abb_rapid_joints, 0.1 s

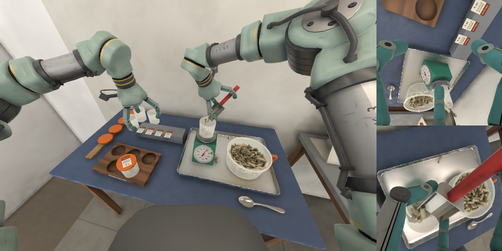R joints 126 3 -131 78 -107 98 -2, 615 -133 1073, 33 -48 -81, -84 -54 -3, 88, tips 0 -11 147, 67 40 145, -53 42 145. L joints 108 40 -87 102 -118 114 62, 514 181 1068, 16 -7 -98, 80 60 9, 96, tips 0 56 146, 48 -28 146, -49 -28 146. Torso joints 325. Base. Head 0 40. Camera 112 1 1369, 76 0 -65, 0 -100 0
T_ROB_R: MoveAbsJ [126.2,3.4,-130.9,77.5,-107.1,97.9,-1.8], vmax, fine, tool0;
T_ROB_R: g_MoveTo 88.4;
T_ROB_R: Set_thumb [0.0,-10.6,147.1];
T_ROB_R: Set_index [67.0,40.4,144.5];
T_ROB_R: Set_middle [-53.4,41.8,145.2];
T_ROB_L: MoveAbsJ [107.9,39.8,-87.2,101.7,-117.7,114.1,62.1], vmax, fine, tool0;
T_ROB_L: g_MoveTo 96.2;
T_ROB_L: Set_thumb [0.0,56.4,146.4];
T_ROB_L: Set_index [48.2,-27.8,146.2];
T_ROB_L: Set_middle [-48.9,-28.1,146.3];
Set_torso [324.5];
Set_base [0.0,0.0,0.0];
Set_head [0.0,40.1];

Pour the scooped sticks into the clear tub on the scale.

T_ROB_R: MoveAbsJ [126.3,1.8,-131.3,77.8,-109.5,99.9,-1.3], vmax, fine, tool0;
T_ROB_R: g_MoveTo 73.7;
T_ROB_R: Set_thumb [0.0,11.7,133.4];
T_ROB_R: Set_index [65.9,30.9,146.2];
T_ROB_R: Set_middle [-48.4,20.5,146.8];
T_ROB_L: MoveAbsJ [108.0,39.7,-87.2,101.7,-117.7,114.1,62.1], vmax, fine, tool0;
T_ROB_L: g_MoveTo 96.5;
T_ROB_L: Set_thumb [0.0,56.6,146.3];
T_ROB_L: Set_index [48.4,-28.0,146.2];
T_ROB_L: Set_middle [-49.0,-27.7,146.2];
Set_base [0.0,-0.1,0.0];
Set_head [0.1,40.1];
